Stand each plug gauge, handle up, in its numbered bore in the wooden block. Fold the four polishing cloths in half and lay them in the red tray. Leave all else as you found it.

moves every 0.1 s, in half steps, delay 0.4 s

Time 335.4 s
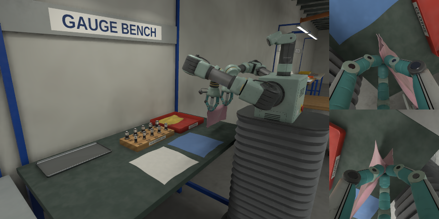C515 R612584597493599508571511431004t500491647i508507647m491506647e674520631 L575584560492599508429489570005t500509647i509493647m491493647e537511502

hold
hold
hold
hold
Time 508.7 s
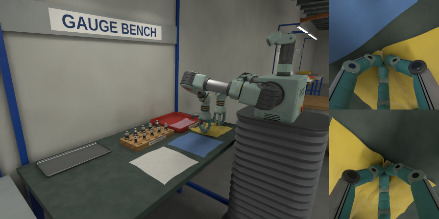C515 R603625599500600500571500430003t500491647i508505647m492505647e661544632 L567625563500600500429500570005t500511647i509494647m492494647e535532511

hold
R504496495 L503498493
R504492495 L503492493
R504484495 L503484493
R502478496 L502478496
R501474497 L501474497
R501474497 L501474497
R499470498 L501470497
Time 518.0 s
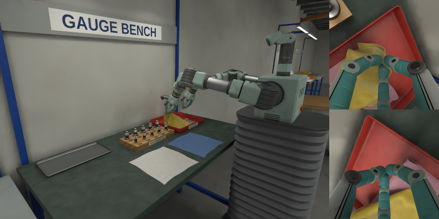C515 R540600635464588532565548441002t500494645i509506647m491505647e631537617 L505600597464587533435451559005t500508647i509493647m491493647e535528510

hold
hold
hold
hold
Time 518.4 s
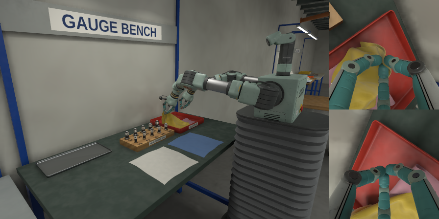C515 R536601638462585535563552443002t500494645i509506647m491505647e629539616 L502601600461585536437447557005t500508647i509493647m491494647e536531512

L501498497
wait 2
R504498499
L503496498
hold
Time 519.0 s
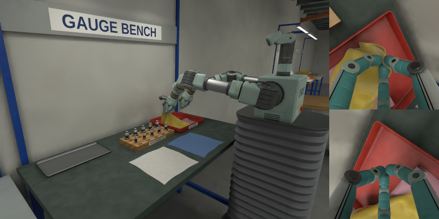C515 R535601639461585536563553443002t500494645i509506647m491505647e629539615 L501601601460584536438446557005t500508647i509493647m491494647e536531512

hold
hold
R505496497 L506490498499500498500
R508492497498498501500 L511484498
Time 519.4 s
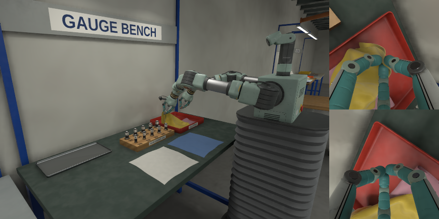C515 R535601639461585536563553443002t500494645i509506647m491505647e629539616 L501601601460584536438446557005t500508647i509493647m491494647e536531512

R514488500496498501500 L517474496498500497500
R520484501493496500500 L521466496497500495500
R528480503490496499500 L524462496494500494500
R534476501488496500500 L524460496494500494500
R537474502486496500500 L527460497
R540474502486494500500 L526460495497500495500
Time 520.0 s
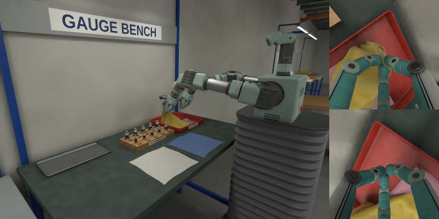C515 R536601639460585535563553443002t500494645i509506647m491505647e630539616 L502599601461585536437447557005t500508647i509493647m491494647e537530512

R539474501486494500500 L526460495497500495500e515472512
R540474500486494500500 L524460496496500493500e516476513
R540474500484494498500 L524460496494500494500e518478512
R539476498484494498500 L524460493494500494500
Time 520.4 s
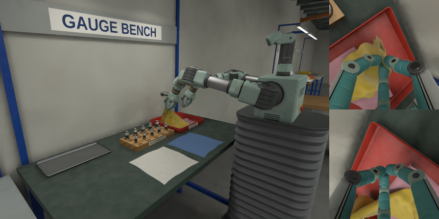C515 R540598639460587529564549441002t500494645i509506647m491505647e635537620 L505594601463587533436451558005t500508647i509493647m491493647e538526513

R538478496484494498500 L524460493495500496500
R541480492486494500500 L524460493495500496500
R541482490484496501500 L526460492497500495500
R540484488484496501500 L526460492497500495500
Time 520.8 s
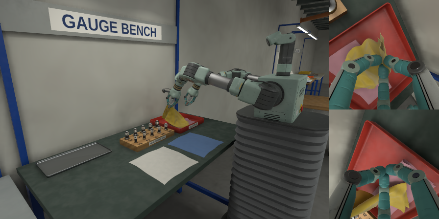C515 R547594640459589520566544440002t500494645i509506647m491505647e641536624 L509588601466589531434454559005t500508647i510493647m491493647e540521513

R542486487484496501500 L529458490496500493500
R539490484484496501500 L530454487
R541492482485498503500 L532452486495500496500
R541494478483498504500 L535454484495500496500
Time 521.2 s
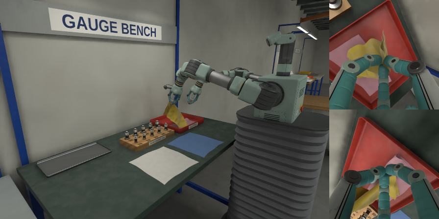C515 R553591639459590511568539438002t500494645i509506647m491505647e648535627 L513582600468590529433457561005t500508647i510493647m491493647e541517513

R540496476483498504500 L535452484495500496500
R540496476484496501500 L535454484497500495500
R538498475484496501500 L534452482497500495500
R538496475485496503500 L533454481497500495500
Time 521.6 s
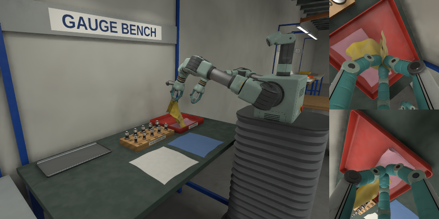C515 R559590637458591503569534436002t500494645i509506647m491505647e654535629 L518575599471592527432460562005t500508646i510493647m491493647e543512512

R540498476485498503500 L533454481495500496500
R538496475485498503500 L537458480495500496500
R538498475484498501500 L539458479495500496500
R540498476484498501500 L541462478497500495500
